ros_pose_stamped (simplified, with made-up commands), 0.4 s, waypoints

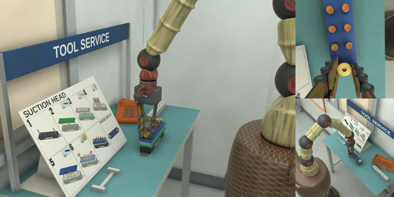R 513 18 89, 0 1 -100, -100 -6 0, 25. Base. Camera 45 985 605, 41 -85 -34, -90 -44 3
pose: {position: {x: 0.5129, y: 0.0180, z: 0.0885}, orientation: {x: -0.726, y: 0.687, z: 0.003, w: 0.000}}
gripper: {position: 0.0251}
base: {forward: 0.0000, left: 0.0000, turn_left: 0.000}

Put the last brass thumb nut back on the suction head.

pose: {position: {x: 0.5129, y: 0.0180, z: 0.0865}, orientation: {x: -0.324, y: 0.946, z: 0.001, w: -0.002}}
gripper: {position: 0.0174}
base: {forward: 0.0007, left: -0.0007, turn_left: 0.000}
